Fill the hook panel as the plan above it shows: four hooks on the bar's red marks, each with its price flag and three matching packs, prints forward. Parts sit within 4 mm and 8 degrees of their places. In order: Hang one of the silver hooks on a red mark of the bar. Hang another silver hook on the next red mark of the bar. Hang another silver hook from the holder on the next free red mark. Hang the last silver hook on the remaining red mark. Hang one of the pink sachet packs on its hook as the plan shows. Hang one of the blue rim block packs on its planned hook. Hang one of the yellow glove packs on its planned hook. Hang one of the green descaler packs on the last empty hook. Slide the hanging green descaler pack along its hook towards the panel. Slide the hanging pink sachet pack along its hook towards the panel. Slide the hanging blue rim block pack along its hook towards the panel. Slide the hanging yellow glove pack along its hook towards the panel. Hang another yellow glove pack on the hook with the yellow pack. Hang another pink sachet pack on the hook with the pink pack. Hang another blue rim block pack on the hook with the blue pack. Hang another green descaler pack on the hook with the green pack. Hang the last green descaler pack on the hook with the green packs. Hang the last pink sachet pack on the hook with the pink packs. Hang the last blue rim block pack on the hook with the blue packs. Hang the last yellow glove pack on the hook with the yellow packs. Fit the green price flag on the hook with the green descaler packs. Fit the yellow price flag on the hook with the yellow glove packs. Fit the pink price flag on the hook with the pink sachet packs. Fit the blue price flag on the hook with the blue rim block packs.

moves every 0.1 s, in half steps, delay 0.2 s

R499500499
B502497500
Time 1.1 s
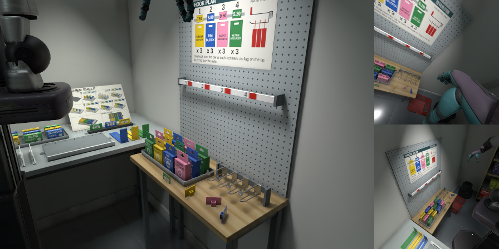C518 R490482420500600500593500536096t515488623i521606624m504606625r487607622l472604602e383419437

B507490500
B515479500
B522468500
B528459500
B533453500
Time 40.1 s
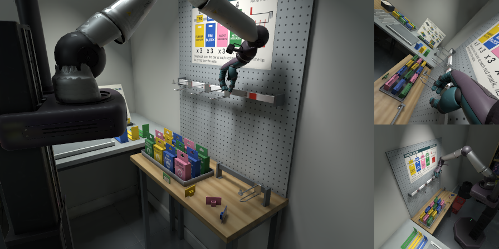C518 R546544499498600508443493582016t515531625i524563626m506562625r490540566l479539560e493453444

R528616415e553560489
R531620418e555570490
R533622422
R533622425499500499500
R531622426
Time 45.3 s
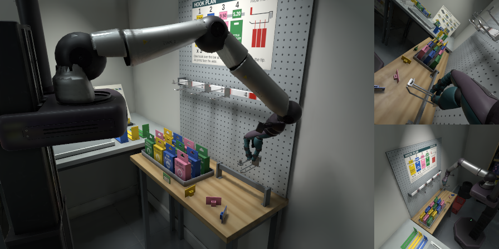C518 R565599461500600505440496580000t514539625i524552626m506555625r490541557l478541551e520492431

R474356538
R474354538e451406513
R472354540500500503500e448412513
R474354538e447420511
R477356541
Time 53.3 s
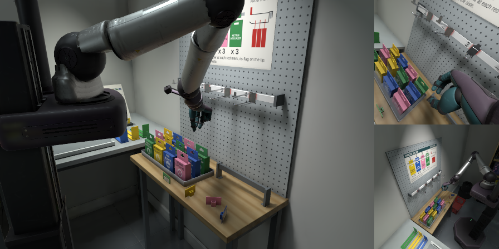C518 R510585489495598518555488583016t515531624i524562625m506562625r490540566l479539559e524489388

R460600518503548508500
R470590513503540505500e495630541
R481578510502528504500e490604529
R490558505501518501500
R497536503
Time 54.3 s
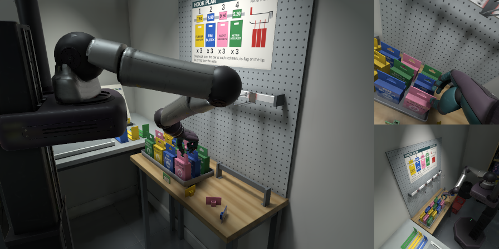C518 R502610494497597523582490556016t515531624i524562625m506562625r490540566l479539559e525524398

R500522503
R499532501500498500500
R500534500
R500524497
hold
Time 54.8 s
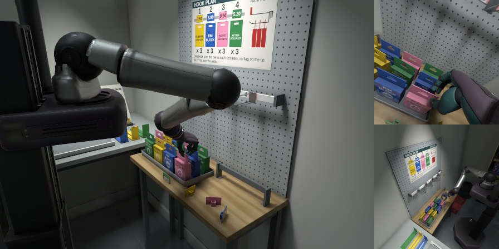C518 R502615495497597522582490557016t515531624i524562625m506562625r490540566l479539559e524526399

R499504499
hold
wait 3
Rt500504500i500496500m500495500
hold
Rt500504500i500496500m500495500
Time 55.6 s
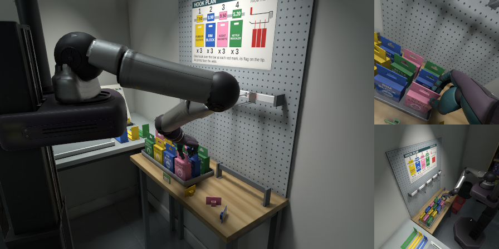C518 R502617495496597522582490557016t515531624i524562625m506562625r490540566l479539559e524527399

Rt500504500i500495500m500495500
Rt500504500i500495500m500495500
Rt500504500i500495500m500495500
Rt500504500i500495500m500496500
Rt500501500i500498500m500499500
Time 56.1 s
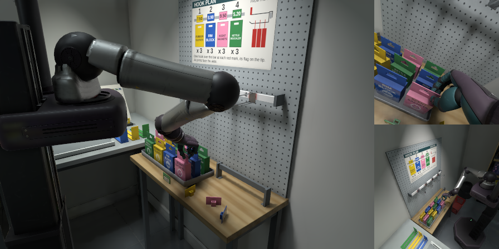C518 R502616495496597522582490557003t515537624i524555625m506555626r490540566l479539559e524527399

Rt500507498i499497499m500497498r500500499l500500499
Rt501514494i498494497m499493496r500500497l500500497
Rt502520492i497492496m499491495l501500497
Rt502518492r500500497
Rt502518493i497491496m500490495r500500497l501501498
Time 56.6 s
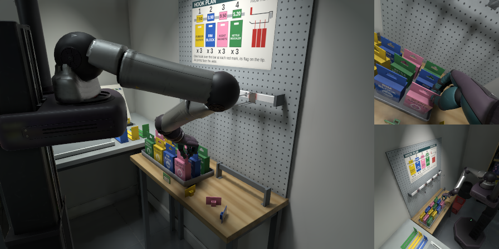C518 R502617495496597522582490557000t515540624i524552625m506552625r490540564l479539558e524527399

R499496499i498490496l500500498
R499490499r500500497l500500498
R500472497r500500497l500500498
R501454496501500501500e506470487
R504436493i498491496r500501497l500501498e507460480
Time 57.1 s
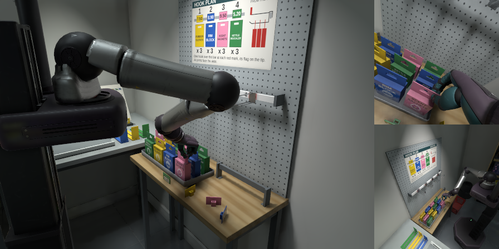C518 R502616495496597522582490557000t515540624i524552625m508552625r490540560l479539555e524526400

R506424487
R510408482501500501500
R516394476r499501499l500501499e508412459
R523380472501500501500e503400449
R530370470501500501500e495384442
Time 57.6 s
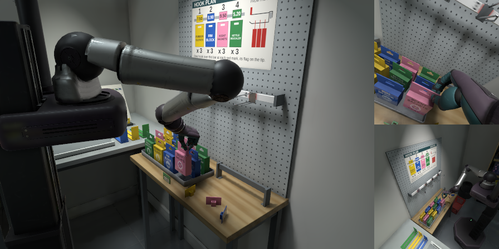C518 R503604493496597523582490557000t516540624i524552625m508552625r490541557l479540552e526518396

R537366471503500503500i497492497r500501499l500501499e487376437
R544364475e477370439
R548366479503500503500e467368441
R553366486503500503500e459370447
R554376497e457380461
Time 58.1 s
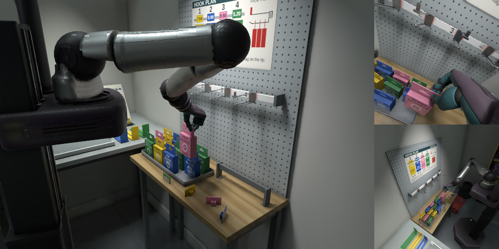C518 R510577488495597525582490556000t516540624i524552625m508551625r490542556l478542551e523491383

R556388510503500503500e459396477
R552410523e470422497
R551432533
R547454537
R543470536503500500500
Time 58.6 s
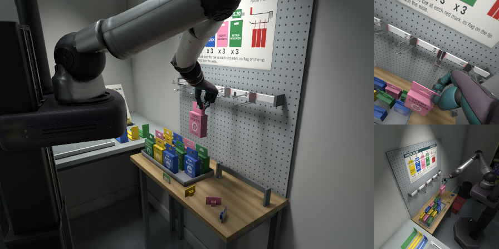C518 R521555489493596526582491556000t516540624i524552625m508551625r490542556l478542551e516472379

R530484524
R516492512
hold
hold
hold
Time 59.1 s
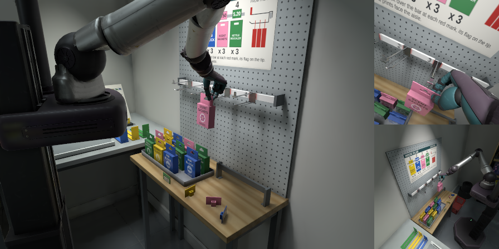C518 R528551495493596527582490556000t516540624i524552625m508551625r490542556l478542551e516470382

R503498500500498497500
R506500503500494497500
R510500504500490494500
R513500506501490496500
R518500510e505508507
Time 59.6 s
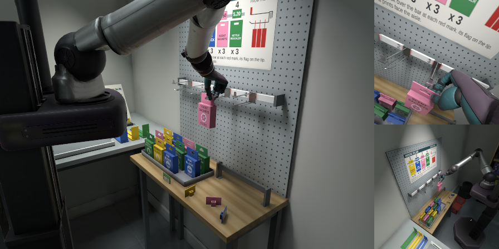C518 R529551495494596527581489558000t516540624i524552625m508551625r490542556l478542551e516470382

R522500514e506510511
R524502519500498500500e508510518
R527502518e508510521
R527502518e508508521
R527500518t503518493m497490495r500501500e507508519
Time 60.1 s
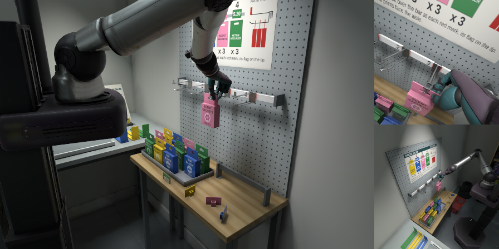C518 R534551499494596527579488561000t516540624i524552625m508551625r490542556l478542551e517471384

R528498520
R525498520
R528496520m500493496
R525498517
R521500513
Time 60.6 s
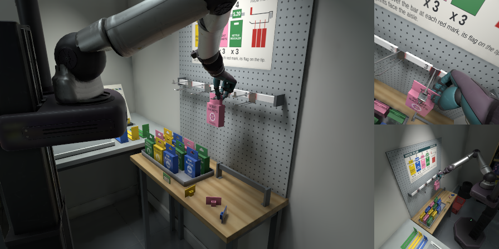C518 R539551503494596527579488561000t516540624i523552625m505551625r490543556l478542551e518472388

R513504509
R506504505
hold
hold
hold
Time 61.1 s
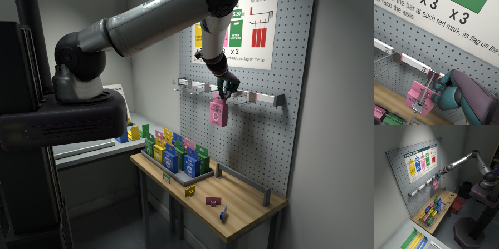C518 R542552505494596527579488561000t516540624i523553626m505551625r490543556l478542551e519473390

Rt501514495i499493497m500494497
Rt500505498i500498499m500498499
Rt500499500i500501500m500501500
Rt500497500i500503500m500503500
Rt500497500i500503500m500503500
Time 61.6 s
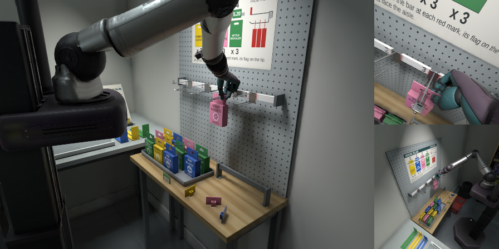C518 R542552505494596527579488561000t516539624i524553626m506552625r490543556l478542551e519473390

Ri500502500
Rt500499500i499503500m500503500r500499501l500499501
Rr500500503
R500494497m500502500r500499504l500499504
R498478496r500497504l501497505
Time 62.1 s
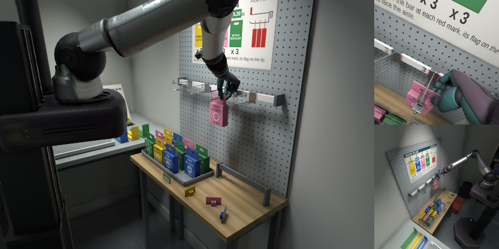C518 R542552505494596527579488561006t515536624i523557625m506556625r490542557l478541551e519473390

R498458493i501500500r500498506l501498506e490476491
R492446482e482466481
R483448468499500499500m501501500r500500504l500501503e477462469
R463474445499502499500l500500502e475468456
R442504427r500500502e477482442
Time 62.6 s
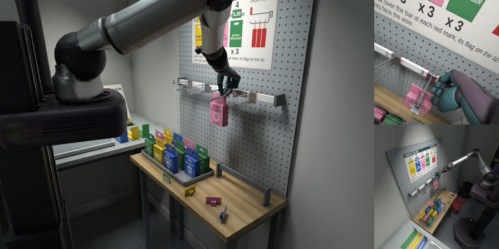C518 R542545503494596527579488561007t516536624i524558625m506557625r490540564l478539558e517468388

R422542419e487506443
R409568424497502500500t499500500e501532448
R398586446497502500500e521562471
R394596472e536584502
R394602502499502499500e549602538
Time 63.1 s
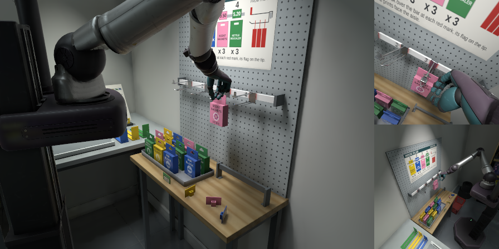C518 R530551490495597526579488560007t515536624i524558625m507558625r490540566l478539560e514467379

R397606528500502500500e552612574
R402608546500504500500e549618601
R406608560e542620615
R409608566499502499500e530620626
R413608570499502499500e516618632
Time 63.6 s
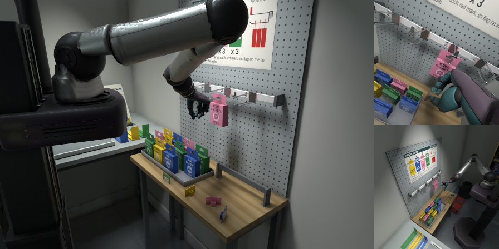C518 R508574494496597525581489558007t515536624i524558625m507558625r490540566l478539560e525491390

R416608573e500616632
R419610572497502500500e487612628
R427610566e477606616
R437606559499502499500e470596602
R456594544e471580574
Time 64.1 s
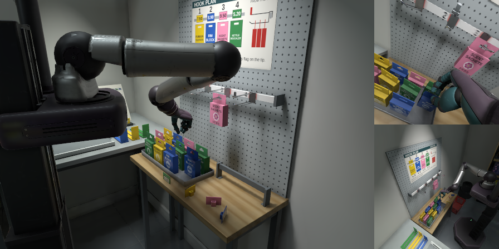C518 R492595508496597523581490557007t515536624i524558625m507558625r490540566l478539560e525514415

R472578528
R487550515
R495526506500500500500
hold
hold
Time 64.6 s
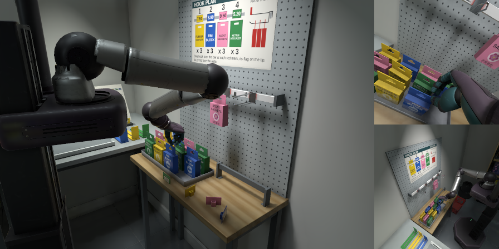C518 R487610515497597523582489557007t515536624i524558625m507558625r490540566l478539560e521525426

hold
hold
R500512497t500495500i500504500m500504500
R499524499500502500500
R497534497
R497534497
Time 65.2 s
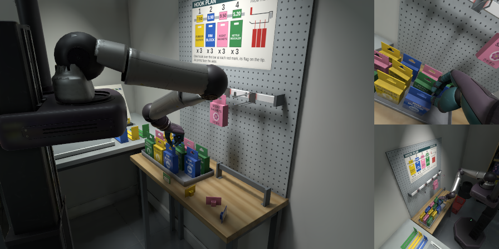C518 R487612515497597523582490557013t515533624i524560625m507561625r490540566l478539560e520526426

R498524496
hold
hold
hold
hold
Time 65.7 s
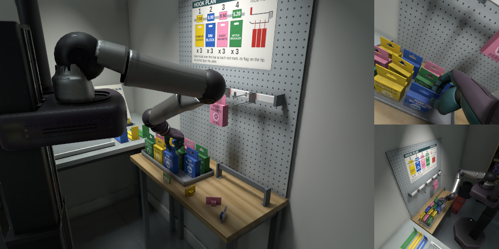C518 R486616515497597523582490556016t515531624i524562625m507562625r490540566l478539560e519529427

Rt500504500i500495500m500495500
hold
Rt500504500i500494500m500495500
Rt500504500i499494500m500495500
Ri500494500m500495500
Rt500503501i500495500m500495500
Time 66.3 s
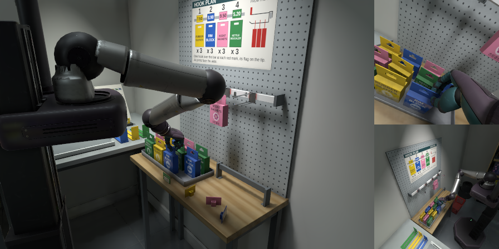C518 R487616515497597523582490556005t515536624i524555626m507556625r490540566l478539560e519529427

Rt500504501m500496500
Rt500501499m499499499
Rt501508497i498495498m499496498r500500499l501500499
R499496499t502515493i497491496m499493495r500500497l501500497
R499490499t503520492i497490496m499491495
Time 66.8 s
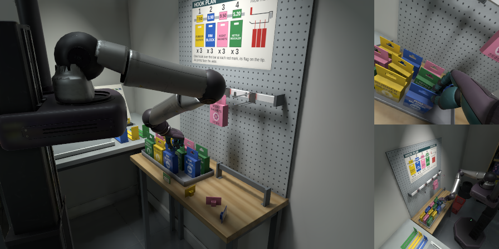C518 R487616515497597523582490556000t515537624i524551626m506552625r490540566l478539559e519529427

R500470497r500500497e507486493
R503448494r500500497l501501497e512476484
R507420490501500501500t502519493i497490496
R509398487r500500497
R511378485r500500497l500500498e522420469
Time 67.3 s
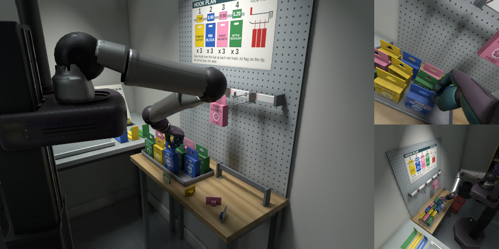C518 R487610514497597523582490556000t515539624i524551626m506551624r490540561l479540555e521526425

R513364485503500503500e521412462
R519356488r500501497l500500498e520406454
R528352490
R535352497501500501500e510402450
R540354503503500503500m500492496r499501499l500501499
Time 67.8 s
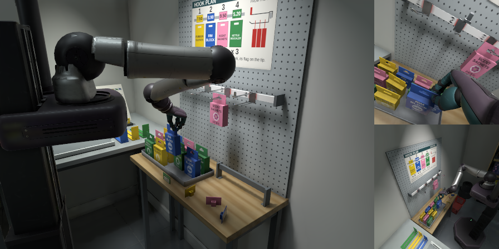C518 R490587513495597524582490556000t514539624i523551626m505551625r491540558l479540553e524512420

R543360512
R546370520e495422466
R548392530504500501500r500501499l500501499
R549416538
R549442541
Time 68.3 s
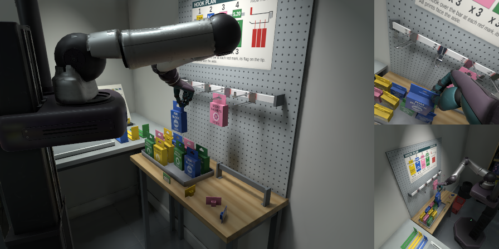C518 R499558515494596526583490555000t514539624i523551626m506551625r490542557l478541551e525491410

R545464537
R531480525
hold
hold
hold
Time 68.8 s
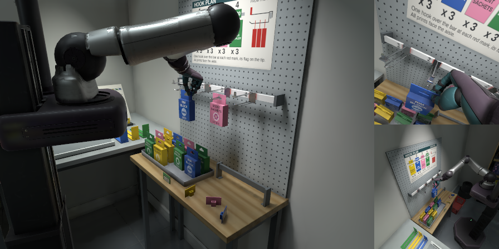C518 R507551522494596527583490555000t514539624i523551626m506551625r490542556l478542551e524488411

hold
R510498501503500503500
R520498507503502505500
R529500513e504518498
R529500515
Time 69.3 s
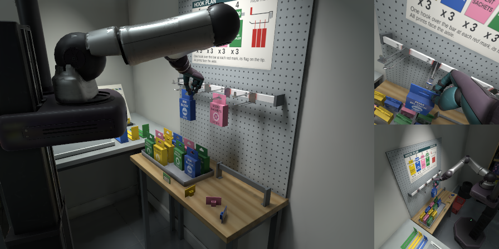C518 R508550523493596527583490555000t514539624i523551626m506551625r490542556l478542551e524488411

R529502518
R527502518
R527502518
R528500517
R528500517
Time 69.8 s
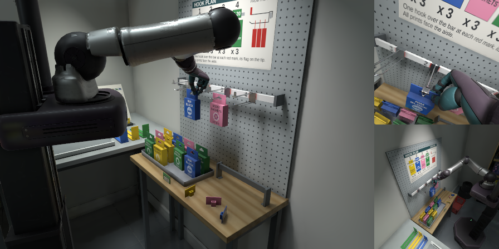C518 R514551527492596528583491555000t514539624i523551626m506551625r490542556l478542551e524490412

R527498518
R527498518
R525496517t501518492m499493497r500501500
R521500513
R515502508e502514504
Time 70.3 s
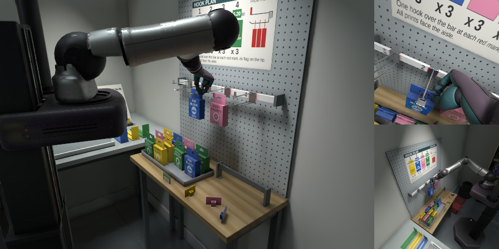C518 R520551531492596528583491554000t514539624i523551626m506552625r490542556l478542551e524491415

hold
hold
hold
hold
Rt502514495i498492497m500494497
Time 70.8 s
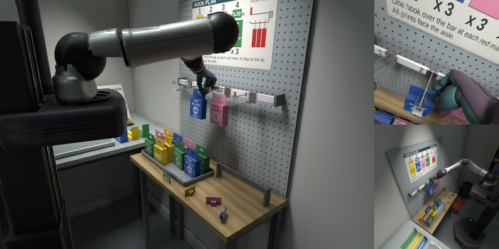C518 R522552533492596528583491554000t514540623i523550626m506552625r490543556l478542551e524492415

Rt501505499i500497499m500498499
Rt500499500i500501500m500501500
Rt500497500i500504500m500503500
Rt500497499i499504500m500504500
hold
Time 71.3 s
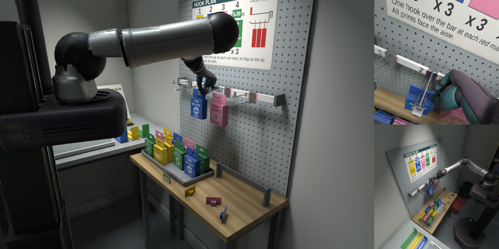C518 R522552533492596528583491554000t514538624i523551626m506553625r490543556l478542551e524492415

Rt500499500i500505500m500503500r500499502l500499501
Rt501501501r500497503l500499503
R499496499t501501501i501503500r500498506l500498506
R500480497r500499504
R498460493r500500503l500499502
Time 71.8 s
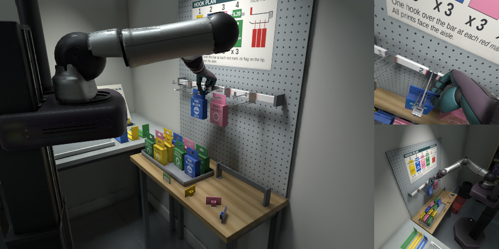C518 R522552533492596528583491554007t514536624i523558626m506557625r490541558l478541553e524492415

R495446485r500500502l501500502
R486448471r500500502
R466468451499498499500r500500502
R444496434r500500502l500500502e501486460
R425532425497498497500r500500502e505504461
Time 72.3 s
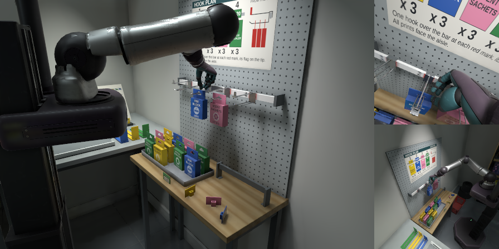C518 R520544530492596528583491554007t515536624i524558626m506558625r490541564l479539558e524487412

R411560426r500500502e506520476
R406582440497500497500e508532497
R403594459e506546527
R404604484e503560556
R405608507497498497500e499568579
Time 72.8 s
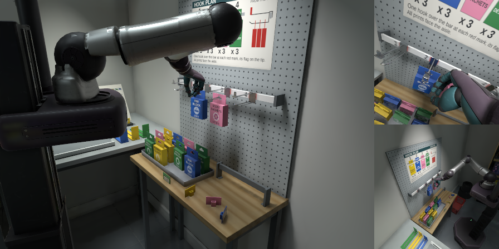C518 R506553518494596527583490555007t515536624i524558626m506558625r490540566l478539559e524488407

R411612525e490572598
R413612537
R418614547499500499500
R422614551499500499500e465588605
R425614554497500497500e457590601
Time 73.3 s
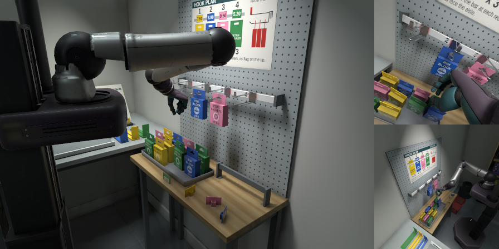C518 R489575521494597525582490556007t515536624i524558626m506558625r490540566l478539559e524501422

R429614552e450590595
R436612550e448580585
R447608544500498497500e447578571
R465594533500498497500
R478578521
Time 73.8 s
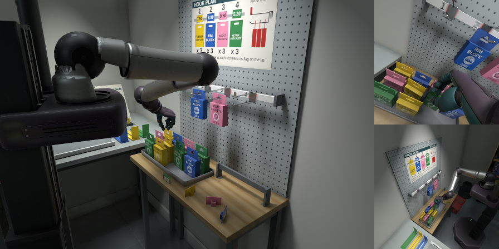C518 R475598531495597524582490556007t515536624i524558626m506558625r490540566l478539559e515517442

R491550510
hold
hold
hold
hold
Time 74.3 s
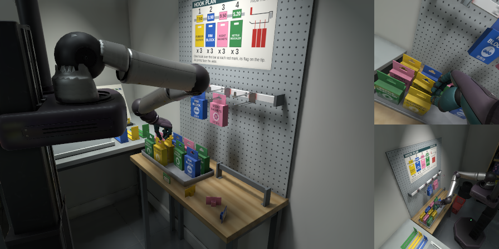C518 R472610535496597523582490557007t515536624i524558626m506558625r490540566l478539559e509527448

R497512497t500495500i500504500m500505500
R496524499499502499500
R496532499m500504500
R497532497
R500522497
R498512496
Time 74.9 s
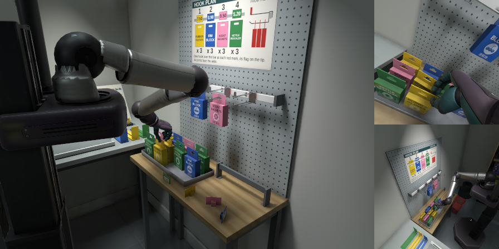C518 R471614535497597523582490556016t514532624i524562626m506562625r490540566l478539559e508529450

hold
hold
hold
Rt500505500i500494500m500495500
hold
Ri500494500m500495500
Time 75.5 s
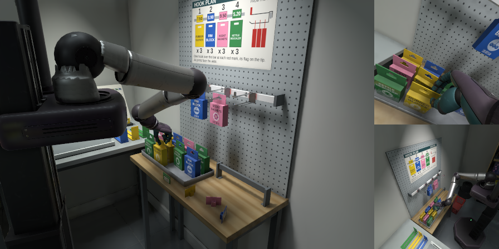C518 R471616535497597523582490556016t515532624i524562626m506562625r490540566l478539559e507530450

Rt500504500i500493500m500495500
Rt500504500i500494500m500495500
Rt500504500i500495499m500495500
Rt500504500m500496500
Rt501507498i499494498m500497498r500500499
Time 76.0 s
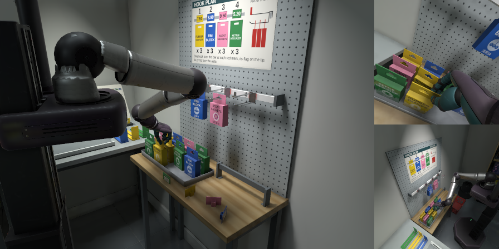C518 R471616535497597523582490556000t515538624i524553626m506554626r490540566l478539559e507530450

Rt502514494i498491497m500495496r500500497l501500498
R499496499t503520491i496488495m499492494
R499490499m499492495r500500497l501500497
R498470496m499491496r500500497e508490494
R498448493l500500498
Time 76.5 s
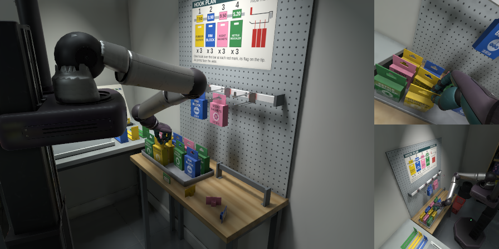C518 R471616535497597523582490556000t514540624i524550626m506553624r490540563l479539557e507530450

R498424490501500501500r500500497l500500498
R499404489
R501382490501500501500i498489496r500500497l500501498e526436483
R504366496e526432480
R509356505501500501500r500501498l500501498
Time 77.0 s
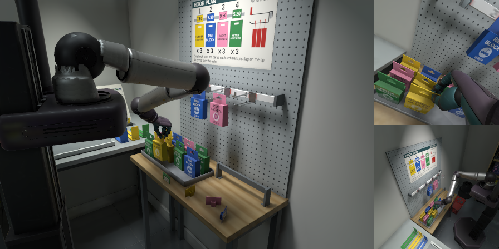C518 R471604534496597523582490556000t514540624i523551626m506552625r490540560l479540554e511522448

R515352513503500503500
R520350523e516418485
R524350530503500503500r499501499l500501499
R532356536
R536368543503500503500e501438493
